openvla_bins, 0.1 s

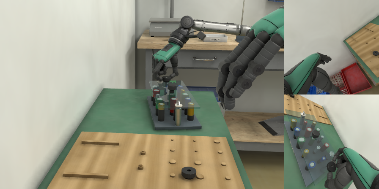R 88 -52 1225, 0 95 32, -81 19 -55, 22, tips 16 21 106, 17 73 108, 7 43 74, -10 41 66, -21 39 59. L 166 2 427, 0 95 30, 100 1 -2, 96, tips 15 12 123, 21 -106 124, 4 -106 125, -13 -107 122, -28 -104 102. Base. Camera 1227, 1 -95 -31

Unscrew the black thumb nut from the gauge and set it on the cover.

129 128 128 128 128 128 60 128 128 128 128 128 128 128 128 128 128 128 128 128 128 128 128 128 128 128 128 128 255 128 128 128 128 128 128 128 128 128 128 128 128 128 128 128 128 128 128
